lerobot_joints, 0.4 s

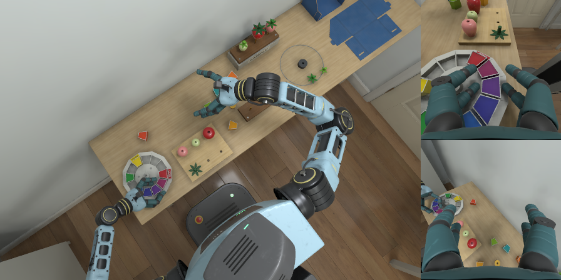R joints 28 58 -10 130 -103 70 -97, 487 -169 348, 58 57 -58, 77 -63 14, 112, tips 19 -66 131, 19 66 131, -19 66 131, -19 -66 131. L joints 11 62 -43 106 110 -52 5, 363 148 47, 0 -80 -60, -100 0 0, 47, tips 19 32 131, 19 -31 131, -19 -28 130, -19 28 130. Torso joints 743. Base. Camera 222 2 1213, 15 -12 -98, -58 -81 1
{"right_j1.pos": 28.2, "right_j2.pos": 57.9, "right_j3.pos": -10.0, "right_j4.pos": 130.0, "right_j5.pos": -102.7, "right_j6.pos": 69.7, "right_j7.pos": -97.3, "right_grip.pos": 100, "right_thumb_x.pos": 18.6, "right_thumb_y.pos": -65.8, "right_thumb_z.pos": 131.2, "right_index_x.pos": 18.6, "right_index_y.pos": 65.7, "right_index_z.pos": 131.2, "right_middle_x.pos": -18.6, "right_middle_y.pos": 65.7, "right_middle_z.pos": 131.2, "right_ring_x.pos": -18.6, "right_ring_y.pos": -65.7, "right_ring_z.pos": 131.2, "left_j1.pos": 10.5, "left_j2.pos": 61.8, "left_j3.pos": -42.6, "left_j4.pos": 105.5, "left_j5.pos": 110.4, "left_j6.pos": -51.7, "left_j7.pos": 5.3, "left_grip.pos": 42, "left_thumb_x.pos": 18.6, "left_thumb_y.pos": 31.9, "left_thumb_z.pos": 131.0, "left_index_x.pos": 18.6, "left_index_y.pos": -31.3, "left_index_z.pos": 130.8, "left_middle_x.pos": -18.6, "left_middle_y.pos": -28.1, "left_middle_z.pos": 130.3, "left_ring_x.pos": -18.6, "left_ring_y.pos": 28.3, "left_ring_z.pos": 130.0, "t1.pos": 742.6, "forward.pos": 0.0, "left.pos": 0.0, "turn_left.pos": 0.0}

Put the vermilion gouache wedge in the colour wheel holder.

{"right_j1.pos": 28.2, "right_j2.pos": 57.9, "right_j3.pos": -10.0, "right_j4.pos": 130.0, "right_j5.pos": -102.7, "right_j6.pos": 69.7, "right_j7.pos": -97.3, "right_grip.pos": 100, "right_thumb_x.pos": 18.6, "right_thumb_y.pos": -65.8, "right_thumb_z.pos": 131.2, "right_index_x.pos": 18.6, "right_index_y.pos": 65.7, "right_index_z.pos": 131.2, "right_middle_x.pos": -18.6, "right_middle_y.pos": 65.7, "right_middle_z.pos": 131.2, "right_ring_x.pos": -18.6, "right_ring_y.pos": -65.7, "right_ring_z.pos": 131.2, "left_j1.pos": 10.5, "left_j2.pos": 62.7, "left_j3.pos": -42.3, "left_j4.pos": 106.7, "left_j5.pos": 110.6, "left_j6.pos": -51.7, "left_j7.pos": 6.2, "left_grip.pos": 43, "left_thumb_x.pos": 18.6, "left_thumb_y.pos": 32.4, "left_thumb_z.pos": 131.0, "left_index_x.pos": 18.6, "left_index_y.pos": -32.1, "left_index_z.pos": 130.8, "left_middle_x.pos": -18.6, "left_middle_y.pos": -31.5, "left_middle_z.pos": 131.3, "left_ring_x.pos": -18.6, "left_ring_y.pos": 31.5, "left_ring_z.pos": 131.1, "t1.pos": 742.6, "forward.pos": 0.0, "left.pos": 0.0, "turn_left.pos": 0.0}
